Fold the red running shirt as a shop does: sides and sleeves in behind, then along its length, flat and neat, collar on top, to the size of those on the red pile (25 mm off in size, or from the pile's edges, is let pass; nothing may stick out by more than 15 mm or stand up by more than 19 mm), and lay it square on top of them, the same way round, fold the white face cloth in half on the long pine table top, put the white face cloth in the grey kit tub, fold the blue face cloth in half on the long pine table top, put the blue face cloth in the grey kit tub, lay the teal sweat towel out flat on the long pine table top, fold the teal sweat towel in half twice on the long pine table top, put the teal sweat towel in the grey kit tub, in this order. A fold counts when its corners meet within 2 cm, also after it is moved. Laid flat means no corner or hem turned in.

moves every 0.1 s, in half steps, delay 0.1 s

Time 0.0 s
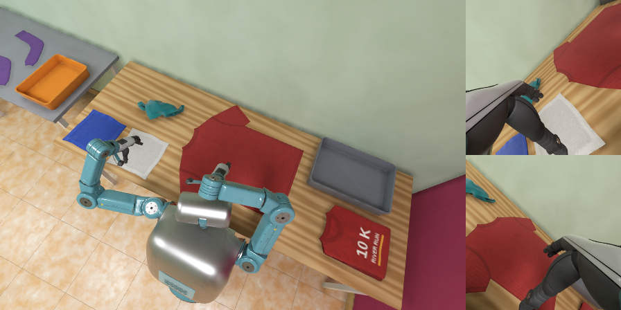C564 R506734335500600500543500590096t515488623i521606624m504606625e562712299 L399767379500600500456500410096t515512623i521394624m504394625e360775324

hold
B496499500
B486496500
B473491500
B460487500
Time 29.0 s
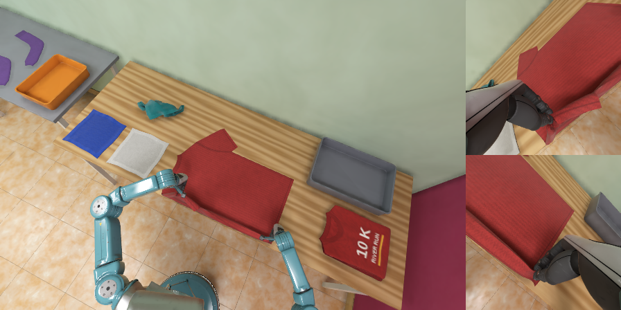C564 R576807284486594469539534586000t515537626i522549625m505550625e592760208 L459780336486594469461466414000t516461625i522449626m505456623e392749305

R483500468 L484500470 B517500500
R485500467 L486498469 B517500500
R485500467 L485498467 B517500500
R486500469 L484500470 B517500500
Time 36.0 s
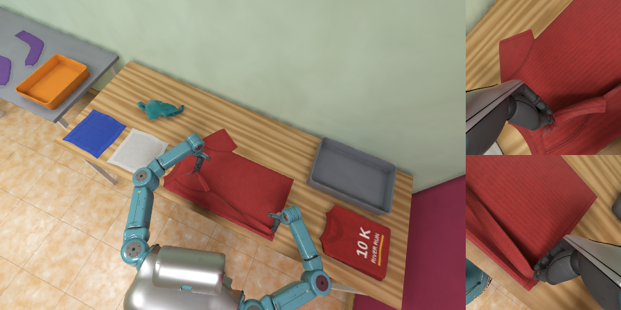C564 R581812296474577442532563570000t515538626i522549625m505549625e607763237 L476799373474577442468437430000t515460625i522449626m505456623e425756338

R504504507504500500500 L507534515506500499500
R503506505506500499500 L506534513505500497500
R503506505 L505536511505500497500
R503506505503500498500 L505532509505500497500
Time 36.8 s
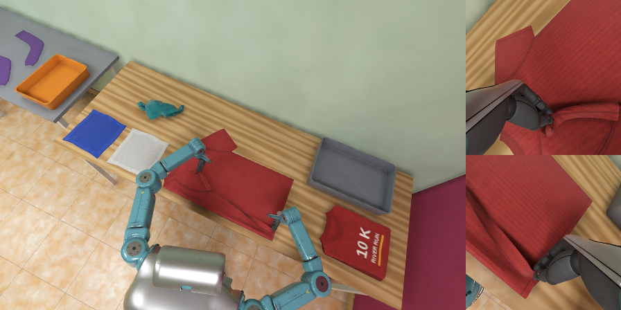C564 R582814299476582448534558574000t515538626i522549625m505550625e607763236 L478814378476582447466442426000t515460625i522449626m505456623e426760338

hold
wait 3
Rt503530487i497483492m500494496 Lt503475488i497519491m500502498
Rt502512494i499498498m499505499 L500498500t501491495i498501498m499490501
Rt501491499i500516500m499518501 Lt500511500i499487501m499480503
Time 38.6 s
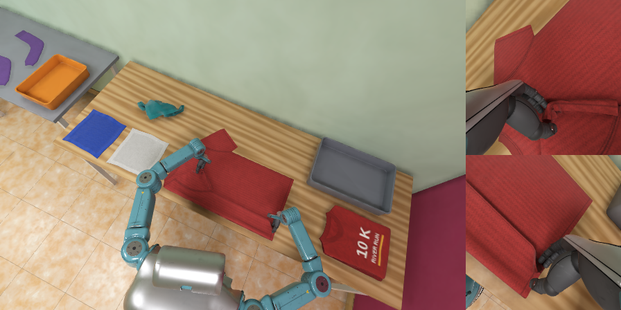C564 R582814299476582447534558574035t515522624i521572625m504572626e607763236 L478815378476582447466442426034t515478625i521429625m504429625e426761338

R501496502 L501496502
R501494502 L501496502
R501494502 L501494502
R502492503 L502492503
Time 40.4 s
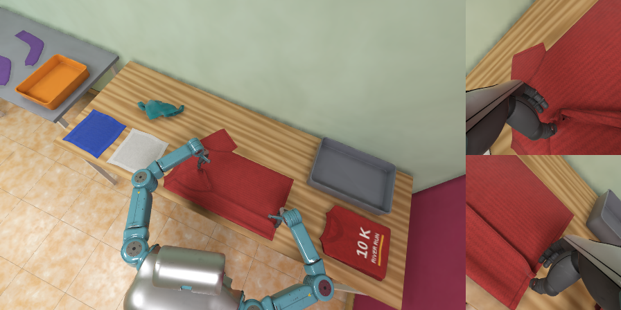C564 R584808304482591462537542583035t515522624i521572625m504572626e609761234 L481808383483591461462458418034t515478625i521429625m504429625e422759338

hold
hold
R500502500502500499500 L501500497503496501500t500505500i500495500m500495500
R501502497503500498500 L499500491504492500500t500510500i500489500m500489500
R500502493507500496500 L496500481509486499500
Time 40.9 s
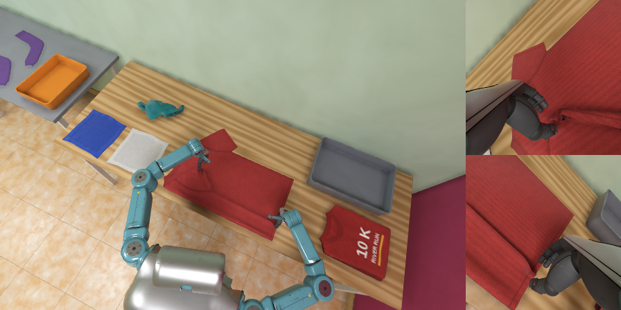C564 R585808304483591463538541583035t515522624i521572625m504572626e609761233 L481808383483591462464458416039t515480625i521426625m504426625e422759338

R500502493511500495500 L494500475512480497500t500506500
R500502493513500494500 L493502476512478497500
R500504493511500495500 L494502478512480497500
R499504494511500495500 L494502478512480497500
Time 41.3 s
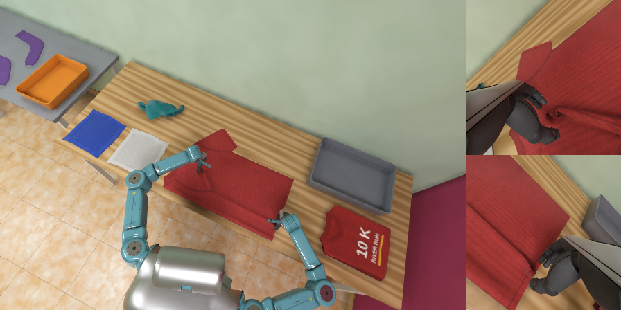C564 R585808302486594470539533586035t515522624i521572625m504572626e610761229 L480808379490594468475466409055t515488625i521418625m504418625e415760337

R500502493510500494500e505496481 L495502477511480498500
R499502494510500494500 L495502480511480498500
R500504493511500495500 L496502481513480499500
R499506494511500495500 L496504481513478499500e486498497
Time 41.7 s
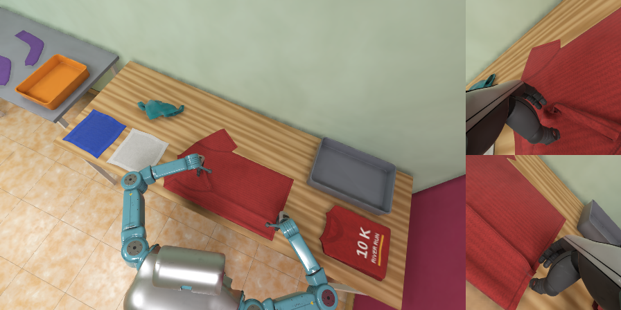C564 R585809301490597476540526588035t515522624i521572625m504572626e611761225 L479808375495597474487474404055t515488625i521418625m504418625e411761335

R501504495513500494500 L496504479512478497500
R500506496515500493500 L495504477515474498500
R500508493515500493500 L493508474516470500500
R499510491513500494500 L495512473514472501500
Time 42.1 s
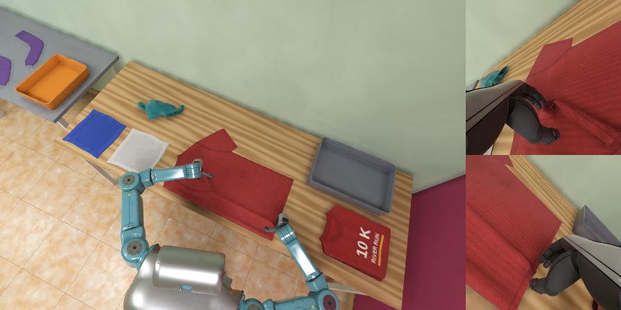C564 R585810301494599487541514590035t515522624i521572625m504572626e611762220 L478810370500599486506486401055t515488625i521418625m504418625e408762335

R500510493513500494500 L497514476513476502500
R500512496511500495500 L497514480511476503500
R498512497511500495500 L497516483511478503500
R498514497510500497500 L499516487509482504500
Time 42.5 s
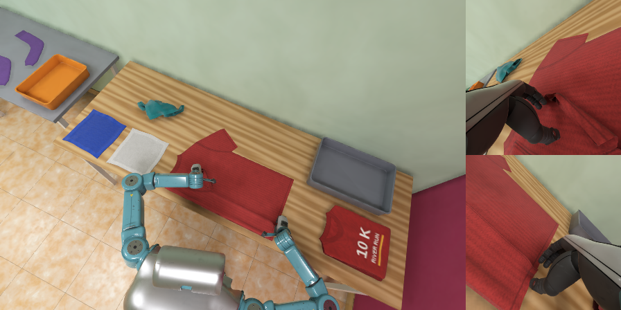C564 R585813300498600496541505591035t515522624i521572625m504572626e612763215 L477812366501600495525495403055t515488625i521418625m504418625e410764335

R499514498507500496500 L499516494507486503500
R500516500 L499518498
R500518500 L500520500
R500516500 L500516500
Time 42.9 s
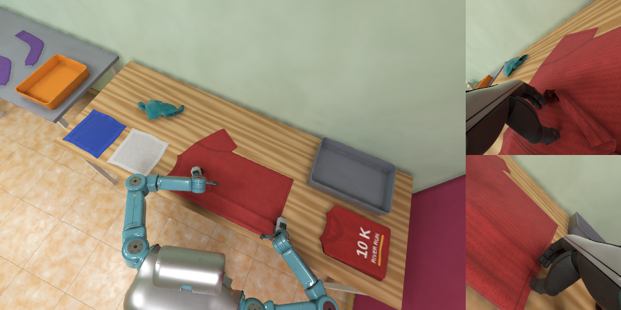C564 R585816300500600500541500591035t515522624i521572625m504572626e611764213 L477816365500600500532500405055t515488625i521418625m504418625e412767334

R500514500 L500512500
R500510500 L500508500
R500506500 L500506500
R501502502 L502502503
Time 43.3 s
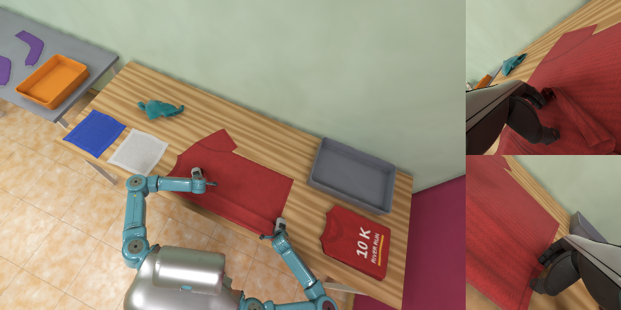C564 R585818299500600500541500591035t515522624i521572625m504572626e611765213 L477818365500600499532500405055t515488625i521418625m504418625e412768334

R502502503 L504500507
R504500507 L509500511
R505500511 L511500514
R507500515 L517500520
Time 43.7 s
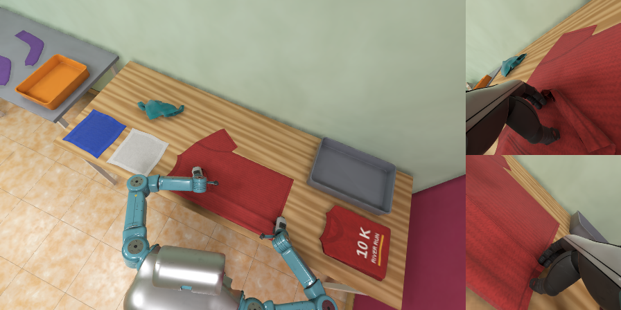C564 R586819300500600500541500591035t515522624i521572625m504572626e611765214 L478819366500600499532499405055t515488625i521418625m504418625e413769334

R509500518 L520500525e522492505
R510500520 L522500529
R508500521 L522500529502500499500
R508502521 L519502528
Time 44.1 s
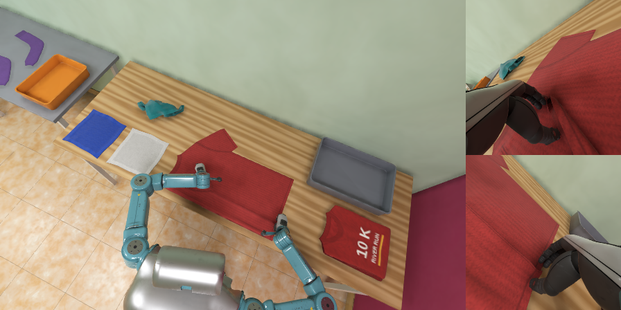C564 R587819304500600500541500591035t515522624i521572625m504572626e611766216 L483819372500600499532499405055t515488625i521418625m504418625e418768335

R510500520 L522500529
R510500520 L522498529
R508500521e501496513 L521500527
R510500520 L521500527
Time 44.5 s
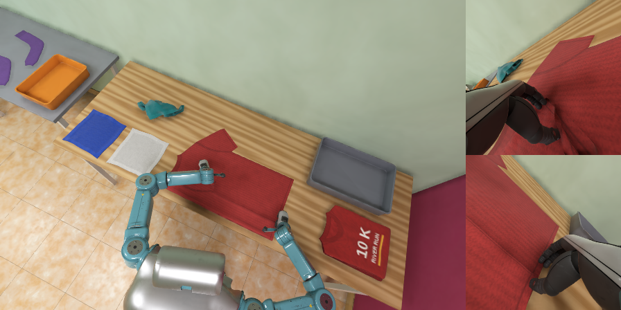C564 R589819309500600500541500591035t515522624i521572625m504572626e610767219 L487819378500600500532500405055t515488625i521418625m504418625e423768336

R510500520 L522500529
R509502518 L522498529
R507502519 L519500528
R508500516 L516500523
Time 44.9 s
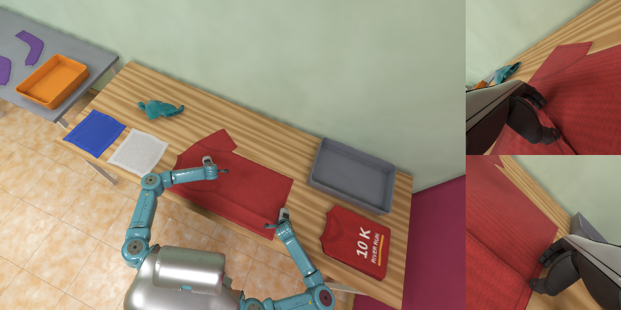C564 R591819312500600500541500591035t515522624i521572625m504572626e610766223 L491819383500600500532500405055t515488625i521418625m504418625e429767336

R506500513 L515500517
R503500510 L510500513
R503500505 L507500508
hold
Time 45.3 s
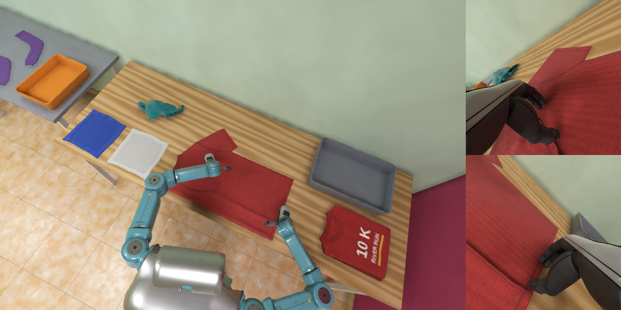C564 R592819315500600500541500591035t515522624i521572625m504572626e610767225 L494819387500600500532500405055t515488625i521418625m504418625e434767336

L501500502
R500500500
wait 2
R501496502t500501500i500499500m500499500 L498496501500502500500t500493500i500506500m500506500
R501492502 L499492503500504500500i500511500m500511500
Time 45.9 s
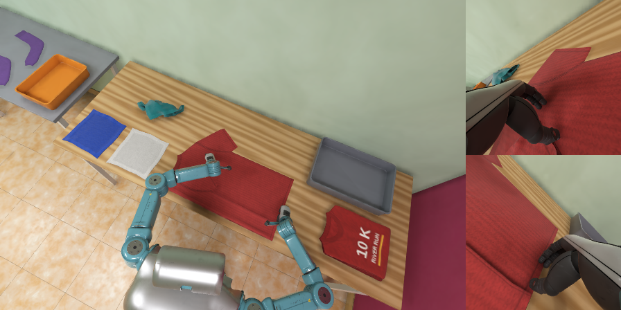C564 R592819315500600500541500591035t515522624i521572625m504572626e610767225 L494819387500600500532500405055t515488625i521418625m504418625e434767336

R500486504 L500484507500508500500i500507500m500507500e493484504
R500480507 L501476509500514500500t500496500i500505500m500505500
R502474511 L499470514500518500500t500496500i500503500m500503500
R503474512 L500470519500520500500t500498500m500501500
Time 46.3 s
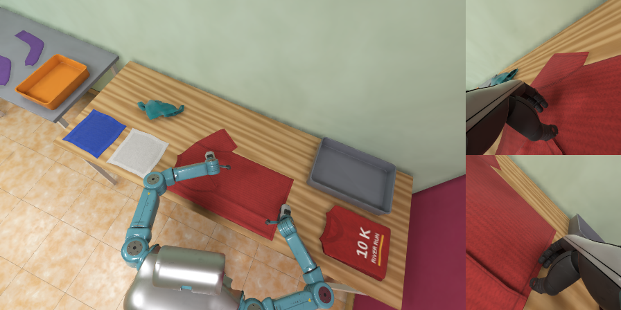C564 R592816316500600500541500591033t516522624i521571625m504571626e610766226 L494816389500600500526500404039t515481625i521427625m504427625e433764337

R503476517 L500476523500522500500t501490498i500507499m500504499
R503480517 L499482526500526500500t500498500i501500500m500501500
R503484517 L499486529500530500500i500498500
R504486519 L497488530500534500500m500499500
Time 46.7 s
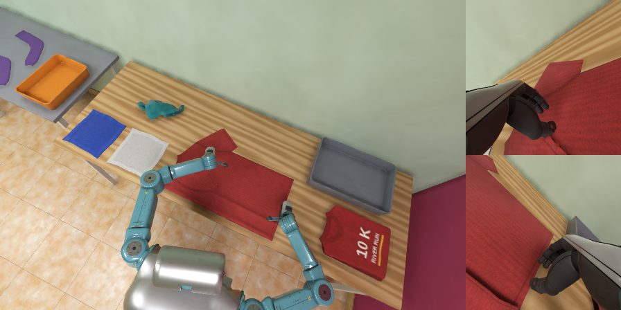C564 R593811320500600500541500591033t516522624i521571625m504571626e609765228 L494810394500600500507500400029t516475624i521431625m504430625e430762338

R503488520 L498492532500536500500i500499500m500499500
R504490521 L497494537500536500500
R505492523 L496496540499534498500
R505492523 L497496542499534498500
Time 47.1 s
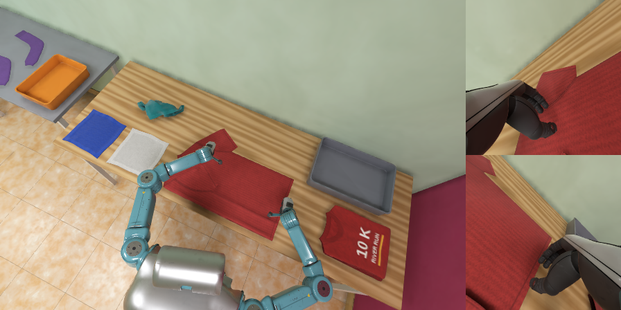C564 R594809323500600500541500591033t516522624i521571625m504571626e608764232 L494808400499600500485500401033t515477625i521429625m504429625e427761338

R505494520 L498496539502530499500
R503498517 L496496533502526499500
R503500512 L497500523502518499500
R502500508 L499500514500512500500
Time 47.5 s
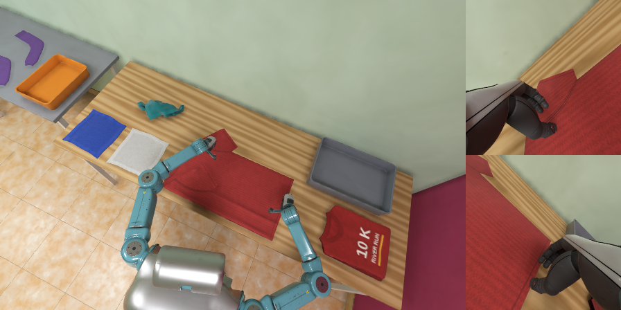C564 R595808328500600500541500591033t516522624i521571625m504571626e607764236 L493808409500600500462500407033t515477625i521429625m504429625e429760338

hold
L499500503
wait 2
L500500500
B504500500
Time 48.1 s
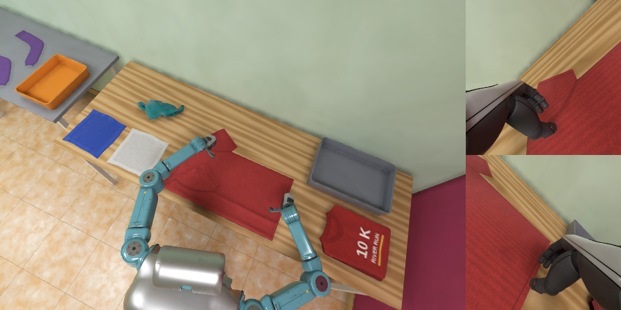C564 R595808329500600500541500591033t516522624i521571625m504571626e607764237 L493808410500600500459500409033t515477625i521429625m504429625e430760338

B515500500
B530500500
B544499500
B553499500
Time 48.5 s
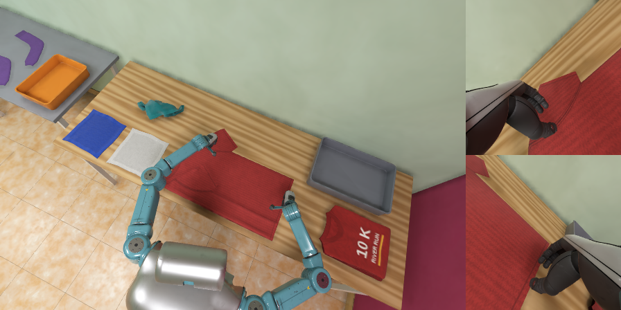C564 R597807334500600500541500591033t516522624i521571625m504571626e610764242 L495807415500600500459500409033t515477625i521429625m504429625e433760344

B556500500
B553500500
B545499500
B533499500
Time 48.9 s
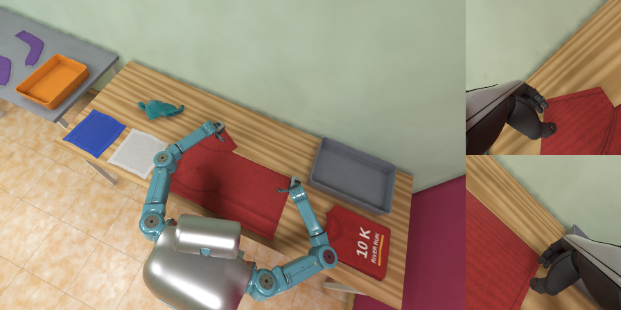C564 R608808356500600500541500591033t516522624i521571625m504571626e620764263 L506808437500600499459500409033t515477625i521429625m504429625e443760365

B518500500
hold
hold
hold
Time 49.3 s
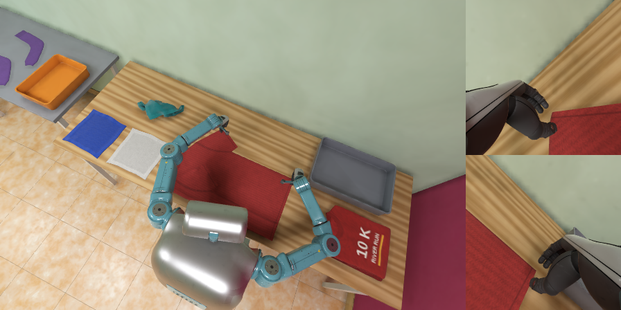C564 R612808364500600500541500591033t516522624i521571625m504571626e624764272 L510808446500600499459499409033t515477625i521429625m504429625e447760373

hold
hold
hold
hold
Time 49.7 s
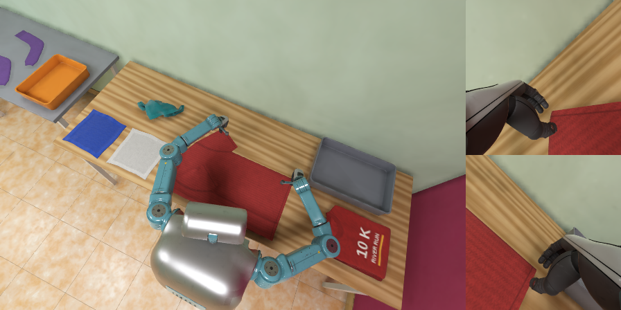C564 R612808364500600500541500591033t516522624i521571625m504571626e624764271 L510808445500600500459500409033t515477625i521429625m504429625e447760373

R500504500 L500504500
R500506500 L500506500
R501512502 L500512500
R501518502 L500518500
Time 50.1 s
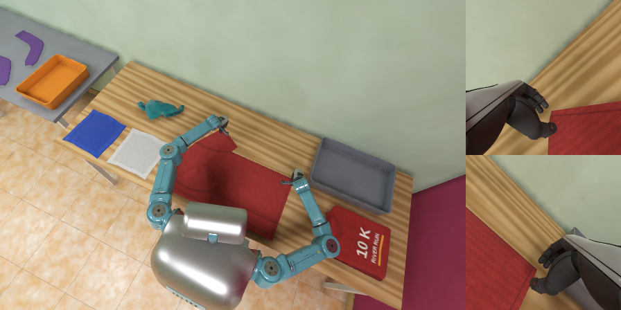C564 R612809364500600500541500591033t516522624i521571625m504571626e624764271 L510809445500600500459500409033t515477625i521429625m504429625e447760373

R501524502 L503522501
R501524502 L503524501
R501522502 L502524499
R501524502 L502524499
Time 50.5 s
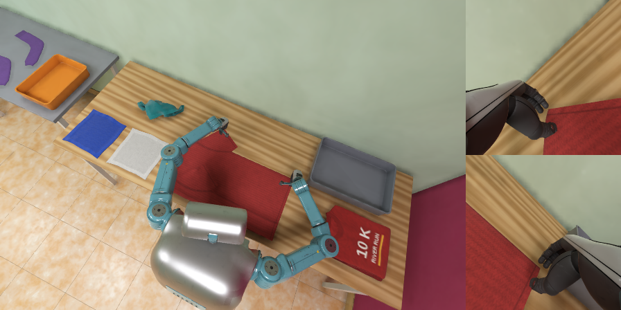C564 R612813364500600500541500591033t516522624i521571625m504571626e624766272 L510813445500600500459500409033t515477625i521429625m504429625e448762373

R501524502 L502524499
R502524503 L501522502
R501522502 L501522502
R501520502 L500520500
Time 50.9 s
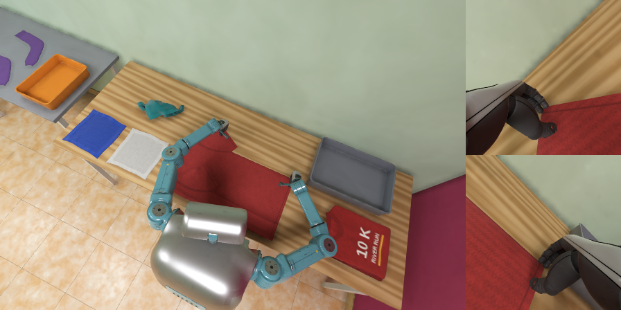C564 R613818365500600500541500591033t516522624i521571625m504571626e623768272 L511818445500600500459500409033t515477625i521429625m504429625e449764372

R501514502 L500516500
R501508502 L500508500
R500504500 L500504500
hold
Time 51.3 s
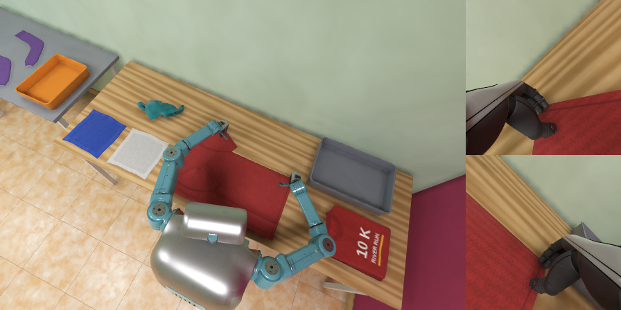C564 R613821365500600500541500591033t516522624i521571625m504571625e623770272 L511821445500600500459500409033t515477625i521429625m504429625e450766372

Rm500501500
hold
Rt499501500 Lt500501499
Rt500505500i500496500m500495500 Lt500494500i500504500m500505500
R501504497 L499504498t500495500
R500504496t500505500i500495500m500495500 L498504497i500504500m500505500
R500504496t500505500i500495500m500495500 L498504497t500495500i500504500m500505500
R498504497i500495500m500495500 L498504497t500495500i500504500m500505500
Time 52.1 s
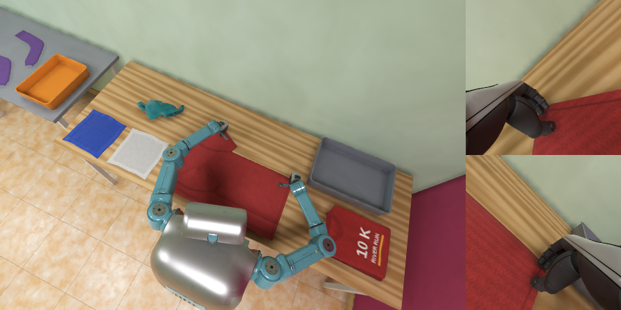C564 R613821365500600500541500591026t516525624i521567625m504567625e623770271 L511821445500600500459500409026t515473625i521432625m504433625e449766372

R498504497t499505500i500495500m500495500 L497504495t500495500i500504500m500505500
R500504496t500505500i500495500m500495500 Lt500495500i500504500m500505500
R500504496t500505500i500495500m500495500 L498504497t500494500i500505500m500505500
R500504496t500506500i500495500m500495500 L500504496t500494500i500505500m500505500
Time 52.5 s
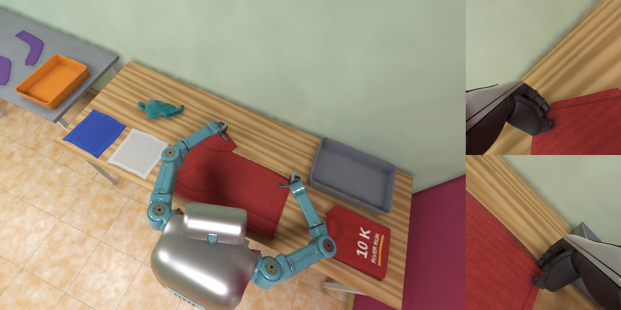C564 R612821364500600500541500591015t515530625i521561625m504560625e623770271 L510821444500600500459500409015t515468625i521437625m504440625e448766372

R500504496t500506500i500495500m500495500 L500504496t500494499i500505500m500505500
R500504496t500507499i500495500m500495500 L498504497t500493499i500505500m500505500
R500504496t500507499i500494500m500495500 L498504497i500505500m500505500
R500504496t500507499i500494499m500495500 L498504497t500495500i500505500m500506500
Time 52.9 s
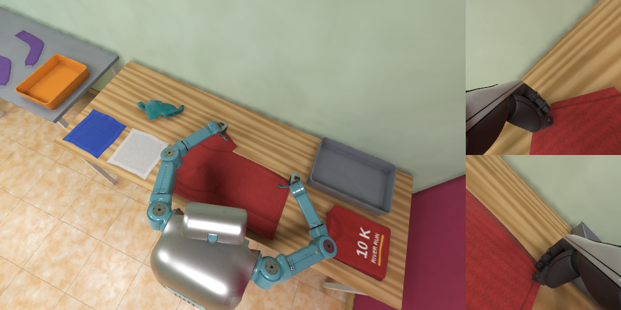C564 R612820363500600500541500591004t516535625i521555626m504554625e623770270 L510821443500600500459500409003t515462625i521443626m504446626e447766372

R500504496i500493499m500494500 L497504495t500495500i500506500m500506500
Rt500504499i500496499m500499499 Lt500494499i500506499
Rt501515495i499489496m500495497 Lt500496499i500507498
R499506498t502526490i498483493m501492496 Lt501486495i499509496m501506496
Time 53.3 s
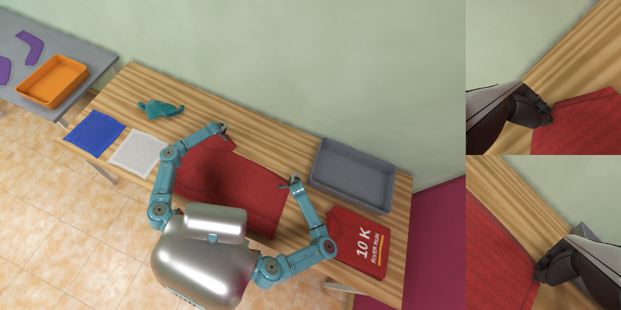C564 R612820362500600500541500591000t516536625i521551626m504550626e623770270 L510820443500600500459500409000t515461626i522447626m504450627e446766372

Rt503532486i497478490m501490495 Lt503475490i498515494m501509495
L499506498500500500500t504467484i497520490m501512493
Rt503532485
hold
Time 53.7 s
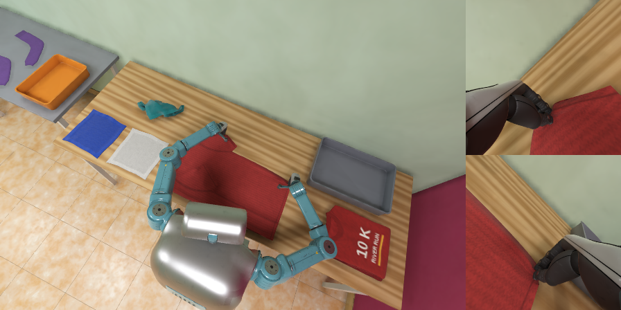C564 R612820362500600500541500591000t516537625i521550626m505548625e623770270 L510820443500600500459500409000t515461625i523448626m504450626e446767372

L500504500t504468485
hold
hold
hold
Rm500492495
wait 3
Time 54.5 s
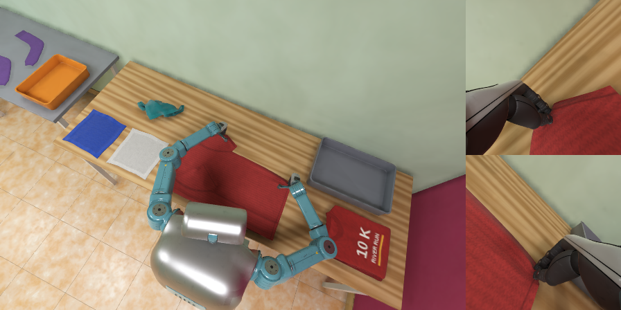C564 R612821362500600500541500591000t516538625i522550626m504547624e623770270 L510820443500600500459500409000t515460625i522448626m504450626e445767372

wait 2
R501502497 L500500500
R501500497500500500500 L499496498
R499496498 L499488498i497521490
R499492498502500499500 L498476497502500499500
R498486497 L496466493503500498500
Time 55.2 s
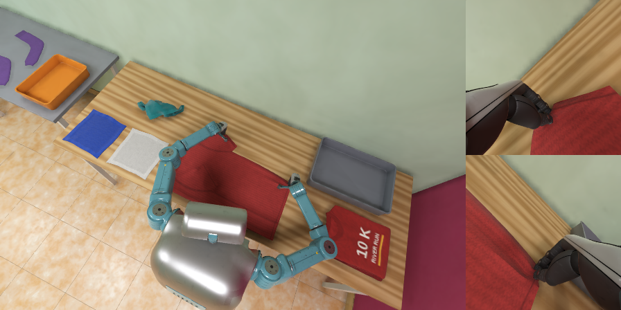C564 R612820362500600500541500591000t515539625i522550626m504547624e623770269 L510819442500600500459500409000t515460625i522448626m504450626e445766372

R499482494503500498500 L495460489
R499480494503500498500 L493454485503500498500
R498480492503500498500 L491450482504500500500e468476501
R495480491504500500500 L489448478504500500500e466474502
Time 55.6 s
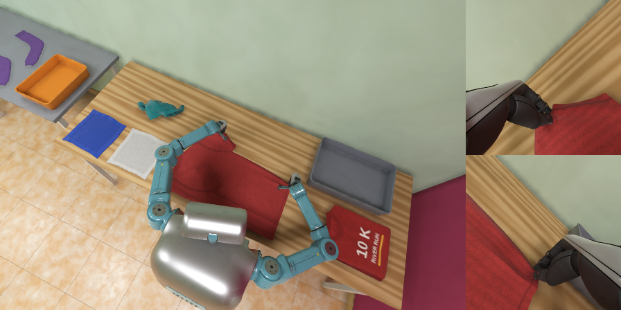C564 R611817361501600502541497591000t515539625i522550625m504547624e624769268 L509811440502600503459503409000t515460625i522448626m504450626e440764372

R495480491504500500500 L489448474503500498500
R495484489505500497500 L487450471503500498500
R494482487505500497500 L484448465503500498500
R492484484505500497500e507488484 L480450459503500498500
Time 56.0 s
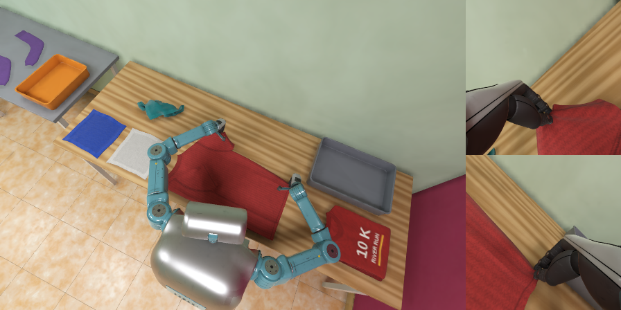C564 R610813359503600506541494591000t515539625i522550625m504547624e625768265 L506800435503600506459507409000t515460625i522448626m504450626e432759372

R492486484505500497500 L479452454505500497500
R492488484504500500500 L477456451505500497500
R493488481504500500500 L476460449503500498500
R493488481505500497500 L476468449504500500500
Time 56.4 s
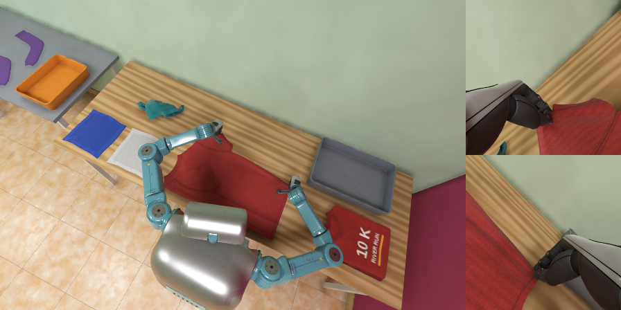C564 R609810356504599510541490590000t515539625i522550625m504547624e627766262 L502790426505599510459511409000t515460625i522448626m504450626e423756370

R491490482507500496500 L478474448506500499500
R491494482506500499500 L475478447505500497500
R490494480506500499500 L474480446505502497500e458488481
R490494480505500497500 L476484449505502497500e460488480
